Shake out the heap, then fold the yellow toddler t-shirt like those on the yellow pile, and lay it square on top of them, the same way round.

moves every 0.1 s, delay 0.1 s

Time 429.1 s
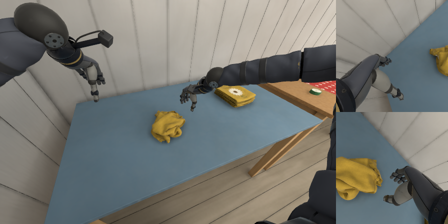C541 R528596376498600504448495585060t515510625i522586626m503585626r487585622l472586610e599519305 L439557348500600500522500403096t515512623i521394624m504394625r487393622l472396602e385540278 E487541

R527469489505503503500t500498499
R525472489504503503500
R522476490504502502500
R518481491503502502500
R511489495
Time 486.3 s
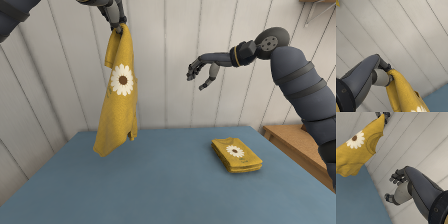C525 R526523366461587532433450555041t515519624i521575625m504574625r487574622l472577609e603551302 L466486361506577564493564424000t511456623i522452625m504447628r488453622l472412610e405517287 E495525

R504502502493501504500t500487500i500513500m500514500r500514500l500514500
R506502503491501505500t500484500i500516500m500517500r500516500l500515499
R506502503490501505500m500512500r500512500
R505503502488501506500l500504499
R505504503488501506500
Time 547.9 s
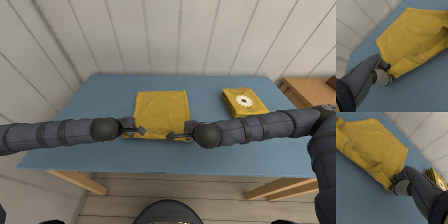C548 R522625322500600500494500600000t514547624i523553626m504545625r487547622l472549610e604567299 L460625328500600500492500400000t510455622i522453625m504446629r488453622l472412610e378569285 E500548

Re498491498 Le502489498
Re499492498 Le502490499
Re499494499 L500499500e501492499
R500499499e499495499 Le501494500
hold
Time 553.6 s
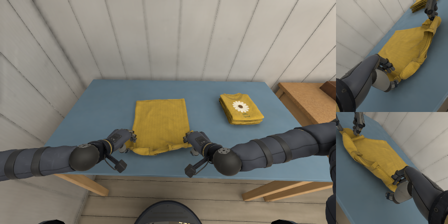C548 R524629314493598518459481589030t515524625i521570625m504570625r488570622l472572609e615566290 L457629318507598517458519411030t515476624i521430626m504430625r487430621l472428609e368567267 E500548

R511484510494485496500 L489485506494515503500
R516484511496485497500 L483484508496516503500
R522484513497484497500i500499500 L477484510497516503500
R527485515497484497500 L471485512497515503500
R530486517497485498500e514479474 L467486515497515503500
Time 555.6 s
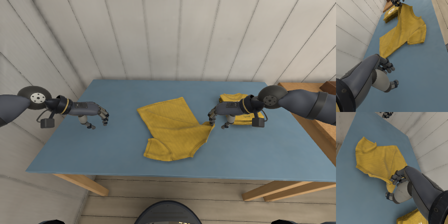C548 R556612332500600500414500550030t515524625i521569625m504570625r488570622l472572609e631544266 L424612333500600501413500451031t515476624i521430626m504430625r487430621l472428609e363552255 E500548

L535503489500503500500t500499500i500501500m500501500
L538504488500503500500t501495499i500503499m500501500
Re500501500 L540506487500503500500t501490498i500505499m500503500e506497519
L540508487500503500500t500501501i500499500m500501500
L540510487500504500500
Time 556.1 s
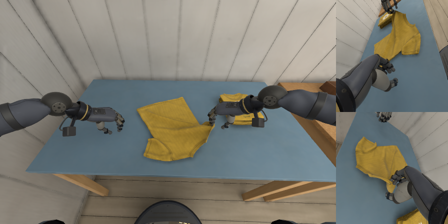C548 R556612332500600500414500550030t515524625i521569625m504570625r488570622l472572609e631544267 L444615326500600501410500456019t516468623i521436625m504433625r487431621l472429609e365552262 E500548

L540513487499504500500m500499501
L538515488500504500500
L536516489500504499500m500499500e514503528
L532517490500504499500
L529517491500503500500
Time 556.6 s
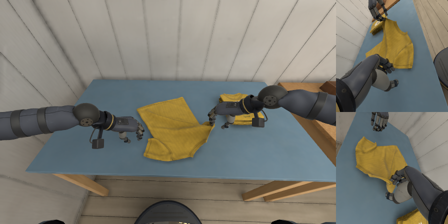C548 R556612332500600500414500550030t515524625i521569625m504570625r488570622l472572609e631544266 L464622320500600500407500462027t515474625i521432625m504432625r487431621l472429609e371552277 E500548

L525520492500502500500
L522522494500502500500
Ri501500501 L517524495500502500500
L513523495
L507514497
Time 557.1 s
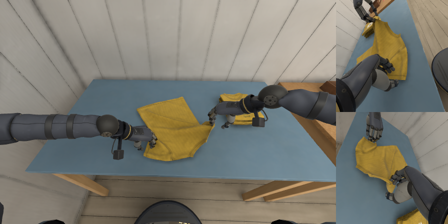C548 R556612332500600500414500550030t515524625i521570626m504570625r488570622l472572609e631544266 L476634316499600499406499466028t515474625i521432625m504432625r487431621l472429609e380559289 E500548

Ri499499499 L503504499
hold
Ri499500499
hold
L499501500
L499503500
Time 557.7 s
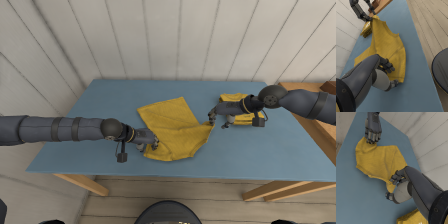C548 R556612332500600500414500550030t515524625i521570625m504570625r488570622l472572609e631544266 L477636315499600500406499466028t515474625i521432625m504432625r487431621l472429609e381562290 E500548

L500505500
L500506500
L500506500
L500506500
L499506500
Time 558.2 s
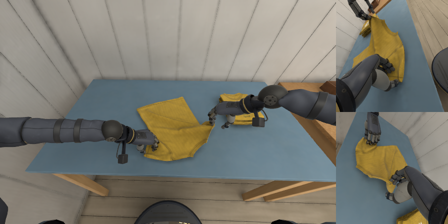C548 R556612332500600500414500550030t515524625i521570625m504570625r488570622l472572609e631544266 L477639316500600500406500466027t515474625i521433625m504432625r487431621l472429609e382563290 E500548

L499500500i501499501
Li501498501m500499501
L500501500500500500500
hold
hold
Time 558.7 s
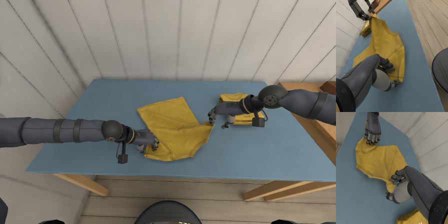C548 R556612332500600500414500550030t515524625i521570625m504570625r488570622l472572609e631544266 L477638316500600500406500466028t515475625i521432626m504432625r487431621l472429609e382563290 E500548

hold
Lt500498500i500501500m500501500r500501500l500501500
L499501500t500494500i500505500m500505500r500505500l500505500
Li500506500
L499502500t500495500i500506500m500505500r500505500l500505500
Lt500495500i500506500m500505500r500505500l500505500
Lt500495500i500506500m500505500r500505500l500505500
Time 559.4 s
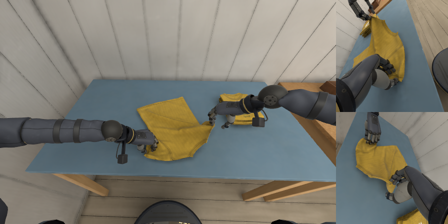C548 R556612332500600500414500550030t515524625i521570625m504570625r488570622l472572609e631544266 L477638316500600500406500466017t515469625i521437626m504437625r487436621l472434609e381563290 E500548

L499503500t500495500i500506500m500505500r500505500l501505500
Lt500495500i500507500m500505500r500505500l501505500
Lt500495500i500507500m500505500r500505500l500505500
Lt500494500i500507499m500505500r500505500l500504500
L498502500t500494500i500508498m500505500r500505500l500504500
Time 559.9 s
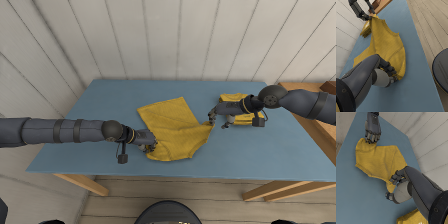C548 R556612332500600500414500550030t515524625i521570625m504570625r488570622l472572609e631544267 L477638316500600500406500466003t515462625i521445626m504444626r487443622l473442609e381563290 E500548

Lt500492499m500506500r500505500l500505500
Lt500492499i499503499m500506500r500505500
L499503500t500495498i499504498m500502499r500505500l500505500
Lt501486495i499509497m500503498
Lt503475492i498513495m500507497
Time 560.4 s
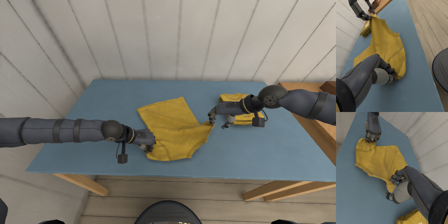C548 R556612332500600500414500550030t515524625i521570625m504570625r488570622l472572609e631544267 L477638316500600500406500466000t514461626i521449626m504449626r487451622l472449609e381563290 E500548

L499502500t503470489i498515493m501508496
hold
Li500512495m501509496
hold
hold
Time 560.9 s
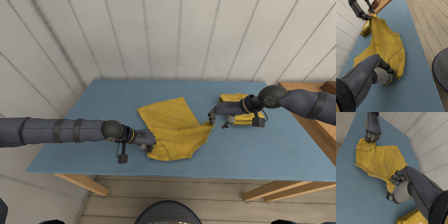C548 R556612332500600500414500550030t515524625i521570625m504570625r488570622l472572609e631544266 L477638316500600500406500466000t514458626i519451625m504449626r487453622l472451609e382563290 E500548

hold
hold
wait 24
R497503498 L496500501500501500500
R495505495 L493498503500502500500
R493506493 L492497504500502500500
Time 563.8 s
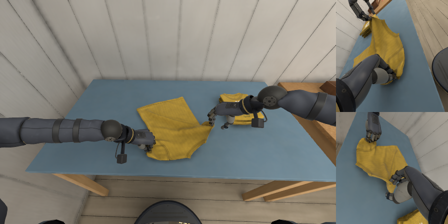C548 R555613331500600500414500550030t515524625i521570625m504570625r488570622l472572609e631544267 L476638316500600500405500467000t513459626i517451625m503449626r487453622l472451609e381563290 E500548

R493507493 L492495503500503500500
R492508492 L492494503499503500500
R492508492 L491495504499503500500
R491509491 L490497505500504500500
R490510491499500500500 L489498506500504500500
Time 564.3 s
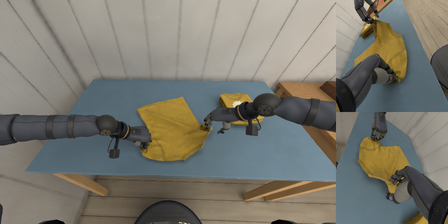C548 R551616327500600500414500551030t515524625i521570625m504570625r488570622l472572609e631545267 L472636318500600500404500473000t513459626i517451625m503449626r487453622l472451609e379559288 E500548

R489509490 L488499506500505500500
R488509490 L487500506500505500500
R489510489 L487500507500505500500
R488510489 L487500507500506500500
R488510489 L486500507500506500500
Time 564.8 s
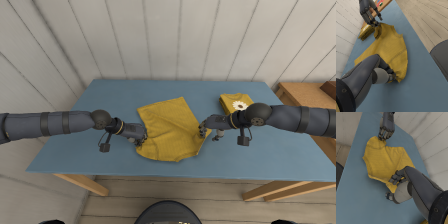C548 R545622322500600500414500551030t515524625i521570625m504570625r488570622l472572609e630547270 L465635322500600500402500482000t513459626i517451625m503449626r487453622l472451609e377558285 E500548

R488510489 L486500508500506500500e498499497
R488510489 L486500508500506500500e498497498
R487510489e495504509 L485500508500505501500e498500497
R487509489e494504509 L485501508500505501500e498504496
R487509489 L485501508500506500500e499502498
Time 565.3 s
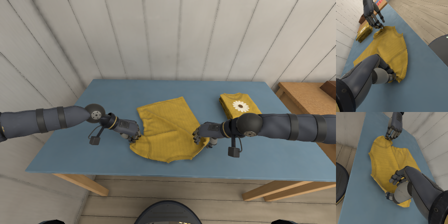C548 R538627316500600500414500551030t515524625i521570625m504570625r488570622l472572609e627549275 L457635326499600500400499493000t513459626i517451625m503449626r487453622l472451609e375557283 E500548

R488509489 L486501508500505500500
R489508490 L486500509500505500500
R489508490 L487501508500505500500
R489508491 L487501508500504500500
R490507492 L488501507500504500500
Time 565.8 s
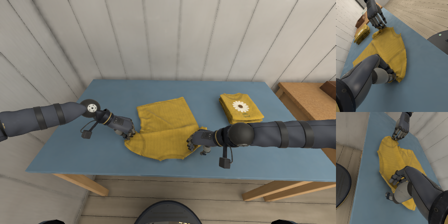C548 R531632310500600500414500550030t515524625i521570625m504570625r488570622l472572609e625553279 L450636330500600500400500503000t513459626i517451625m503449626r487453622l472451609e375559282 E500548

R491506492 L489500507500504500500
R492505493 L490501506500504500500
R492505494 L491501505500503501500
R495503496 L494500503
hold
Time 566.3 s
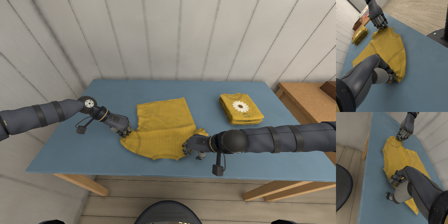C548 R527635307500600499414500550030t515524625i521570625m504570625r488570622l472572609e622558282 L444636334500600500400500509000t512459626i517451625m503449626r487453622l472451609e375560282 E500548

L500500500500500500500
hold
hold
R500500500
hold
R501500499
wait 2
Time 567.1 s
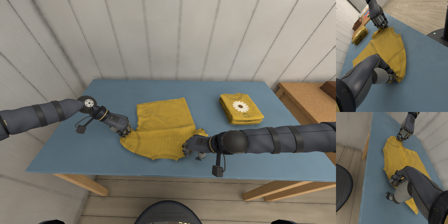C548 R527635306500600500414500550030t515524625i521570625m504570625r488570622l472572609e622558282 L444636334500600500400500509000t512459626i517451625m503449626r487453622l472451609e375560282 E500548

hold
R500497500 L500500499
R500494500 L500500498
R500492500 L500499496500499500500
R500491500501499500500 L501499496
R500490501 L501499496500499499500
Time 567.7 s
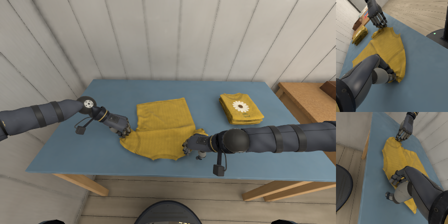C548 R527633306500600500414500550030t515524625i521570625m504570625r488570622l472572609e623557282 L444636333499600500400499508000t512459626i517451625m503449626r487453622l472451609e375560282 E500548

R500490501500499500500 L501499496500499499500
R501491501 L501499495500499500500
R501490501500499500500 L501500495500499500500
R501490501 L501500495500498500500
R501490502500499500500e501490500 L501500495
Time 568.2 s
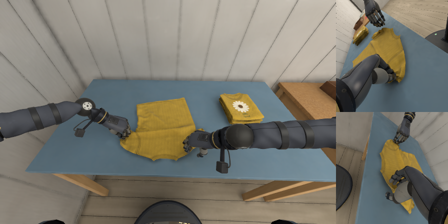C548 R527627307500600500413500549030t515524625i521570625m504570625r488570622l472572609e623554281 L445636331500600500400500506000t512459626i517451625m503449626r487453622l472451609e373560280 E500548

R502491503500497500500e500488500 L501499495500498500500e499499498
R502491504500495500500 L501500495e498498497
R505491505500494500500 L501500495500498500500e498498497
R508491507500493500500 L501500495500497500500e498498497
R511492510500492500500 L501500495500497500500
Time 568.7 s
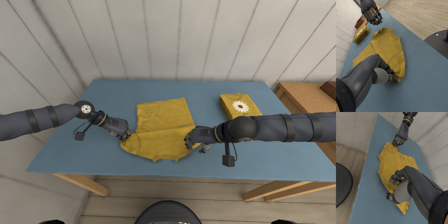C548 R529622309500600500409500542030t515524625i521570625m504570625r488570622l472572609e624548280 L445636328500600500400500502000t512459626i517451625m503449626r487453622l472451609e372559278 E500548

R513492512500491500500 L501499495500498500500
R516492514500492500500 L501499495500498500500
R518493515500492500500 L501500495500498500500
R519493516500492500500 L501500495500497500500
R519493516500493500500 L501500496
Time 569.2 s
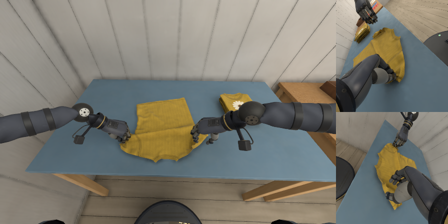C548 R537618316500600500404500527030t515524625i521570625m504570625r488570622l472572609e627544276 L446636325500600500400500498000t512459626i517451625m503449626r487453622l472451609e371558276 E500548

R520495516500493500500 L502500496500498500500
R520495517500493500500 L501500496500498500500
R519496516500494500500e501500498 L501500497500498500500
R518496515500494500500 L501500497
R517496515500494499500 L501500497500498500500
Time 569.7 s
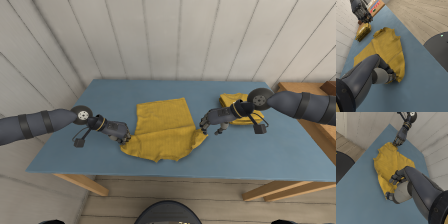C548 R548615325499600501401499515030t515524625i521570625m504570625r488570622l472572609e628545273 L447636323500600500400500494000t512459626i517451625m503449626r487453622l472451609e370558274 E500548

R515498513500495499500 L500500497
R509499507
hold
hold
hold
hold
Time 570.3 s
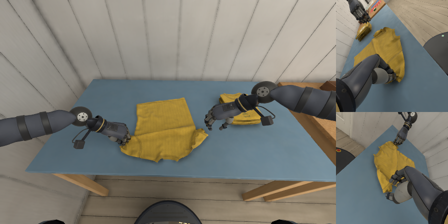C548 R553614329500600501400500510030t515524625i521570625m504570625r488570622l472572609e628546273 L447636322500600500400500492000t512459626i517451625m503449626r487453622l472451609e370558273 E500548

hold
L501500499
hold
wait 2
R498501502500496500500t500505500i500496500m500496500r500495500l500495500
R495502503500493500500
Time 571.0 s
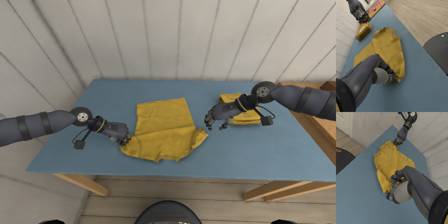C548 R553614329500600501400500509030t515524625i521569625m504570625r488570622l472572609e628546273 L447636322500600500400500493000t512459626i517451625m503449626r487453622l472451609e370558273 E500548

R493505504499491500500i500496500m500496500
R493507504499489500500t501505499m500499500
R493511504500488500500t501513496i500494498m500497499
R492514504500487500500t500503499i500499500m499500500
R492517504500487500500t500507498i500496499m500498500e487506518
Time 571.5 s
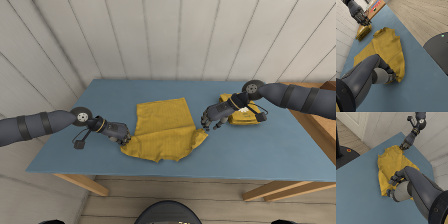C548 R549618332500600500401500489012t516536623i521562624m504564625r488565622l472567609e624547280 L447636322500600500400500493000t512459626i517451625m503449626r487453622l472451609e370558273 E500548

R492519504500487500500t499492502i500502501m500500501e487506517
R493521503500488500500e487509517
R494522502500490500500e486511516
R495524501500492500500
R496524501500494500500
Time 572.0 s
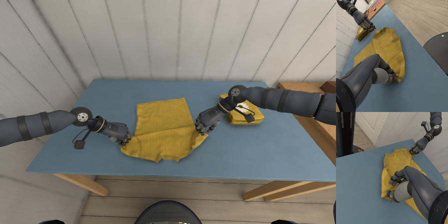C548 R546630333500600499405500468019t515530624i521564625m504564625r488565622l472567609e617552290 L447636322500600500400500493000t512459626i517451625m503449626r487453622l472451609e370557273 E500548

R497514501500496500500
R499504500
hold
hold
R500500500
